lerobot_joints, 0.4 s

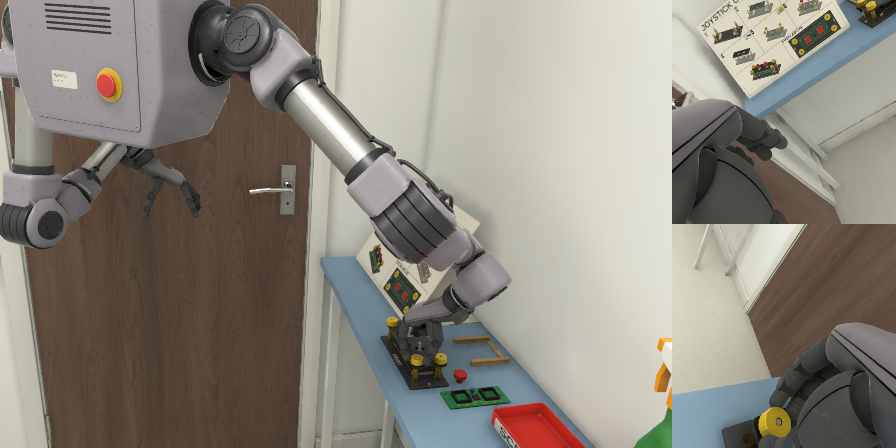R joints -22 53 89 93 -67 -97, 253 -468 865, 0 0 -100, 16 99 0, 21, tips 15 29 124, 22 65 126, 5 65 125, -12 42 56, -28 39 51. L joints -17 -2 139 25 -94 -39, 320 190 1019, 0 0 -100, -70 72 0, 96, tips 15 12 123, 26 -105 124, 5 -106 125, -16 -106 122, -40 -102 103. Torso joints 615. Base. Camera -721 -684 1484, 87 37 -34, 41 -91 6
{"right_j1.pos": -22.4, "right_j2.pos": 53.1, "right_j3.pos": 89.3, "right_j4.pos": 93.3, "right_j5.pos": -66.8, "right_j6.pos": -97.4, "right_grip.pos": 22, "right_thumb_x.pos": 15.4, "right_thumb_y.pos": 28.7, "right_thumb_z.pos": 124.1, "right_index_x.pos": 22.1, "right_index_y.pos": 65.3, "right_index_z.pos": 125.6, "right_middle_x.pos": 5.0, "right_middle_y.pos": 65.0, "right_middle_z.pos": 125.2, "right_ring_x.pos": -11.7, "right_ring_y.pos": 42.4, "right_ring_z.pos": 56.5, "right_little_x.pos": -27.5, "right_little_y.pos": 39.2, "right_little_z.pos": 51.2, "left_j1.pos": -17.4, "left_j2.pos": -1.5, "left_j3.pos": 139.2, "left_j4.pos": 24.8, "left_j5.pos": -94.2, "left_j6.pos": -38.5, "left_grip.pos": 100, "left_thumb_x.pos": 15.0, "left_thumb_y.pos": 12.0, "left_thumb_z.pos": 123.1, "left_index_x.pos": 25.9, "left_index_y.pos": -105.4, "left_index_z.pos": 124.4, "left_middle_x.pos": 5.0, "left_middle_y.pos": -106.2, "left_middle_z.pos": 125.3, "left_ring_x.pos": -16.1, "left_ring_y.pos": -106.4, "left_ring_z.pos": 121.7, "left_little_x.pos": -39.7, "left_little_y.pos": -102.0, "left_little_z.pos": 103.2, "t1.pos": 614.7, "forward.pos": 0.0, "left.pos": 0.0, "turn_left.pos": 0.0}

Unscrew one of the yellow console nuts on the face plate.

{"right_j1.pos": -41.5, "right_j2.pos": 58.1, "right_j3.pos": 102.0, "right_j4.pos": 84.6, "right_j5.pos": -25.4, "right_j6.pos": -51.3, "right_grip.pos": 32, "right_thumb_x.pos": 15.4, "right_thumb_y.pos": 24.2, "right_thumb_z.pos": 124.2, "right_index_x.pos": 22.1, "right_index_y.pos": 70.2, "right_index_z.pos": 125.5, "right_middle_x.pos": 5.0, "right_middle_y.pos": 69.6, "right_middle_z.pos": 125.2, "right_ring_x.pos": -11.7, "right_ring_y.pos": 41.1, "right_ring_z.pos": 61.9, "right_little_x.pos": -27.5, "right_little_y.pos": 37.5, "right_little_z.pos": 57.1, "left_j1.pos": -17.3, "left_j2.pos": -1.5, "left_j3.pos": 139.2, "left_j4.pos": 24.8, "left_j5.pos": -94.3, "left_j6.pos": -38.5, "left_grip.pos": 100, "left_thumb_x.pos": 15.0, "left_thumb_y.pos": 12.0, "left_thumb_z.pos": 123.1, "left_index_x.pos": 25.9, "left_index_y.pos": -105.4, "left_index_z.pos": 124.4, "left_middle_x.pos": 5.0, "left_middle_y.pos": -106.2, "left_middle_z.pos": 125.3, "left_ring_x.pos": -16.1, "left_ring_y.pos": -106.4, "left_ring_z.pos": 121.7, "left_little_x.pos": -39.7, "left_little_y.pos": -102.0, "left_little_z.pos": 103.2, "t1.pos": 614.6, "forward.pos": -0.1, "left.pos": -0.1, "turn_left.pos": 0.0}
